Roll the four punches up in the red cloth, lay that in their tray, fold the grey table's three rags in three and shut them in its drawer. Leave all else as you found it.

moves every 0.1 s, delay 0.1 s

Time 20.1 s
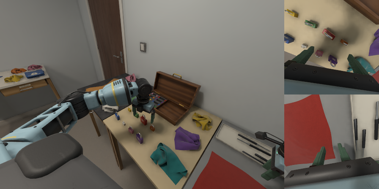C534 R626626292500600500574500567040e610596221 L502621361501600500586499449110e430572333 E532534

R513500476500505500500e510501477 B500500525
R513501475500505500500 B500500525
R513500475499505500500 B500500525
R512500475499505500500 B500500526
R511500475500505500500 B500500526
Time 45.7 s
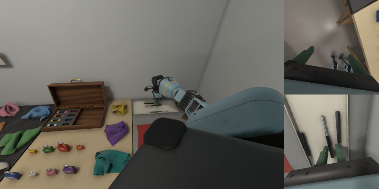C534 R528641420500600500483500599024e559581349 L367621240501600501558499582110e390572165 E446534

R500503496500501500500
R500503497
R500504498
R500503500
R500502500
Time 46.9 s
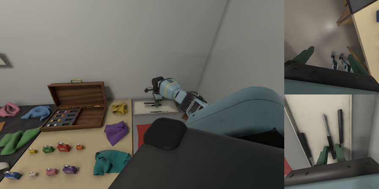C534 R528643419500600500484500599024e561582348 L367621240501600501558499582110e390572165 E446534

R500503500
R499503500
R499503500
R500500500
hold
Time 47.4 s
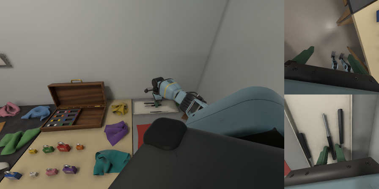C534 R528644419500600500484500599024e560583349 L367621240500600501558499582110e390572165 E446534

hold
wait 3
R499500500500500500496
hold
hold
R500500500500500500496
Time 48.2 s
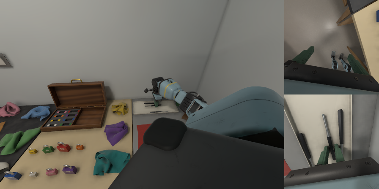C534 R528643419500600500484500599020e560583348 L367621240501600501558499582110e390572165 E446534

hold
R500500500500500500496
hold
R500500500500500500497
hold
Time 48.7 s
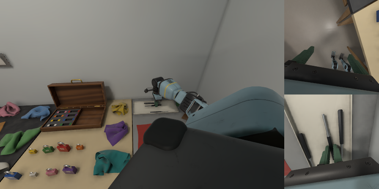C534 R528643419500600500484500599012e560583348 L367621240500600501558499582110e390572165 E446534

R500500500500500500497
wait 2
R500499500500500500497
R500498500
R501495500
R501492499500501501500
R500488496
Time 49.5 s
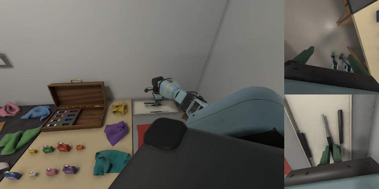C534 R528642418500600500484500599011e561582348 L367621240501600501558499582110e390572165 E446534

R500486493
R501486489499500500500
R501487484
R501490476500501500500
R501494468500502500500
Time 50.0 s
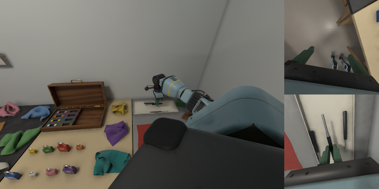C534 R529635412500600500485500599011e568580347 L367621240501600501558499582110e390572165 E446534

R501497462
R501499458499502500500
R501500457e529493486
R500500456499502500500e525501484
R500501457
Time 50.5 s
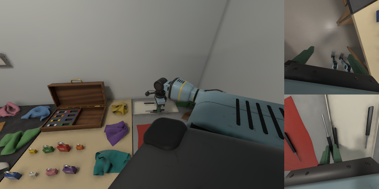C534 R529634392500600500488500599011e585575341 L367621240501600501558499582110e390572165 E446534

R501501457499502500500
R501500457500502500500
R501500458500502500500
R501501459499502500500
R501502461499502500500
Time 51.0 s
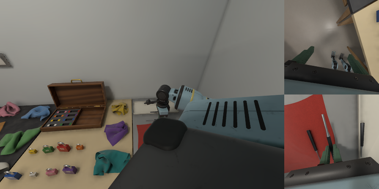C534 R529634369500600500492500600011e596581331 L367621239501600501558499582110e390572165 E446534

R501504467
R500506474
R500509481
R499510485
R500510488
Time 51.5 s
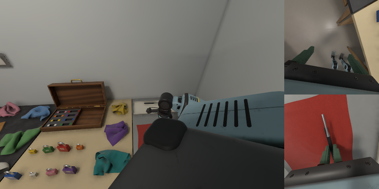C534 R529638354500600500493500600011e600586323 L367621239501600501558499582110e390572165 E446534

R500509490
R500506493
R500503497
R500501499
hold
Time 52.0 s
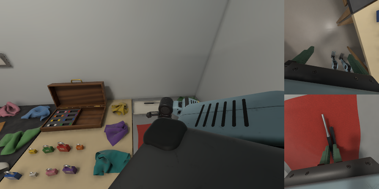C534 R529641350500600500493500600011e601587321 L367621239501600501558499582110e390572165 E446534

hold
R499500500500501500513
hold
R500500500
hold
hold
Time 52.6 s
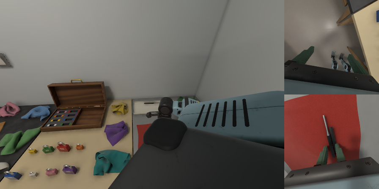C534 R529641350500600500494500600024e601587321 L367621239501600501558499582110e390572165 E446534

hold
R500498500
R500495502
R500490506500499500500
R499486512
R497488522
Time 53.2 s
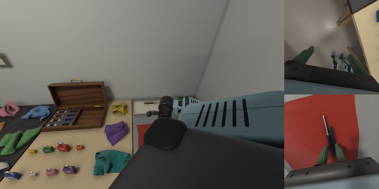C534 R529639351500600500494500600024e601587322 L367621239501600501558499582110e390572165 E446534

R495492532
R493496539
R492498543
R491499544501500500500
R491499544
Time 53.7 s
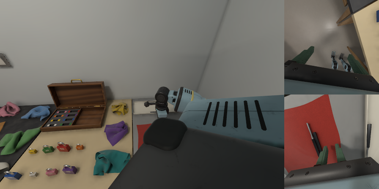C534 R526635368500600499493501600024e594581332 L367621239500600501558499582110e390572165 E446534

R492499543e477492520
R492499543
R492499542
R491499542
R491499543
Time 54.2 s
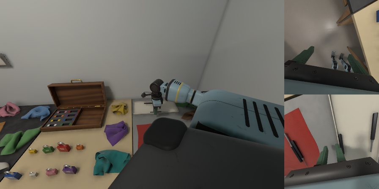C534 R522635392500600500493500600024e581578342 L367621240500600501558499582110e390572165 E446534

R491500543
R491500543
R490500544
R491503539
R492507531
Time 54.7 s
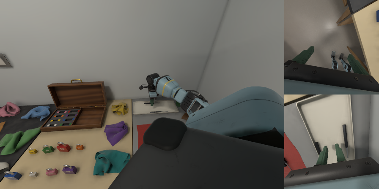C534 R518634415500600499494501600024e558581350 L367621240500600501558499582110e390572165 E446534

R494511521
R496513513
R497512507
R498507503
R499504501
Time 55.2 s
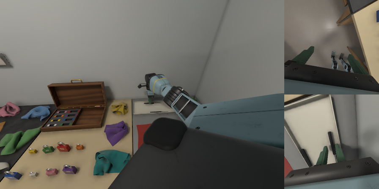C534 R515639425500600499493501600024e540576353 L367621240500600501558499582110e390572165 E446534

hold
hold
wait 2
R500501500
R500504500
R500506500
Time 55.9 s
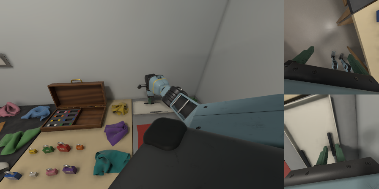C534 R515640426500600500493500600024e539576353 L367621240501600501558499582110e390572165 E446534

hold
R501502500
hold
R500501500
hold
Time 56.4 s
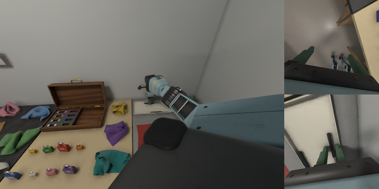C534 R515642425500600500493500600024e538577353 L367621240501600501558499582110e390572165 E446534

hold
hold
R500501500
R500502500
R500502500
R500502500
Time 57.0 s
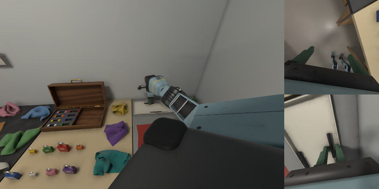C534 R515643426500600500493500600024e537577353 L367621240500600501558499582110e390572165 E446534

R500503500
R500503500
R500502500
R500503500
R500500500
hold
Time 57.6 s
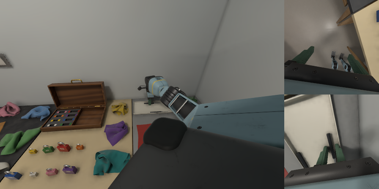C534 R515644426500600500493500600024e536576353 L367621240500600501558499582110e390572165 E446534

hold
hold
hold
hold
R500500500500500500496
hold
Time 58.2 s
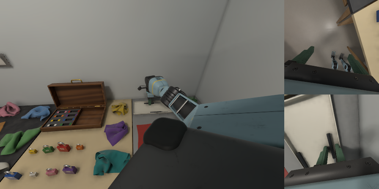C534 R515644426500600500493500600023e537577352 L367621240501600501558499582110e390572165 E446534

R500500500500501500496
hold
R500500500500500500496
hold
R500500500500500500497
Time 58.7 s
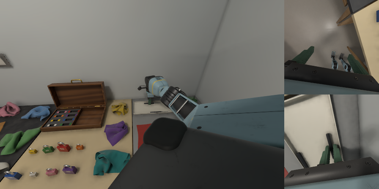C534 R515644426500600500494500600012e537577352 L367621240500600501558499582110e390572165 E446534

hold
R500500500500500500497
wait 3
R500498500500500500497
R500495500
R500492499
R501489496
R502486493
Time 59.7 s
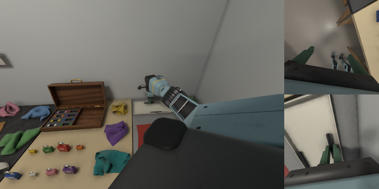C534 R515642425500600500494500600011e539577352 L367621240501600501558499582110e390572165 E446534

R502486488
R502487483
R504490475
R505494467
R506498462500499500500
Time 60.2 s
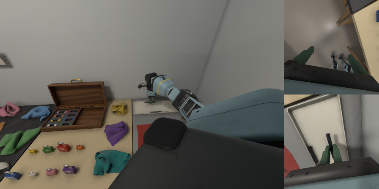C534 R516635417500600500494500600011e554581350 L367621240501600501558499582110e390572165 E446534

R506500458
R506500457
R506500456
R506500456
R506501456
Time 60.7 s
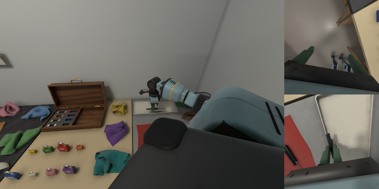C534 R519634396500600501493499600011e577581344 L367621240501600501558499582110e390572165 E446534

R505501457
R505501457
R506500457
R506501458
R506501459
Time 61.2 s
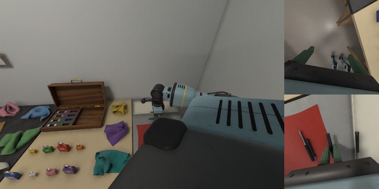C534 R522635372500600501493499600011e591576337 L367621240501600501558499582110e390572165 E446534

R506502461
R504504467
R503506474
R502509480
R501511485
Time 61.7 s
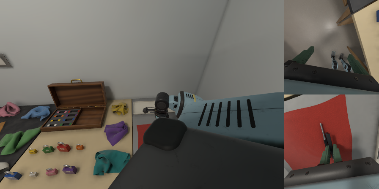C534 R525637353500600501493499600011e598581328 L367621240501600501558499582110e390572165 E446534

R500510488
R500508489
R501506493
R501503497
R500501499
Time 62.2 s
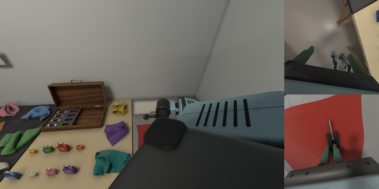C534 R525641347500600501493499600011e599584325 L367621240501600501558499582110e390572165 E446534

hold
hold
hold
R500500500500500500513
hold
hold
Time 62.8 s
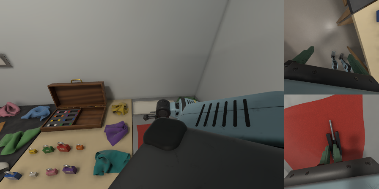C534 R525642347500600501493499600018e600584325 L367621240500600501558499582110e390572165 E446534

hold
hold
hold
R500497500
R500494502
R500488506
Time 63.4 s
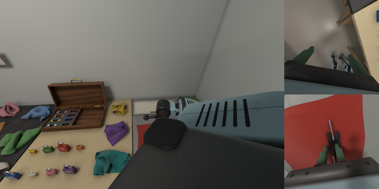C534 R525641347500600501493499600024e600584325 L367621240501600501558499582110e390572165 E446534

R501485513
R501487525499500500500
R501492536
R502495543
R502498547
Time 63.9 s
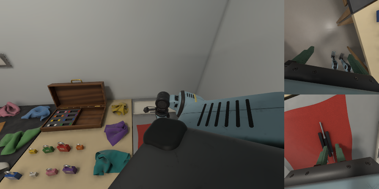C534 R526635357500600500493500600024e598580329 L367621240500600501558499582110e390572165 E446534

R502498548
R502498548e485486518
R502499549e482486519
R502499548e480490518
R503500546
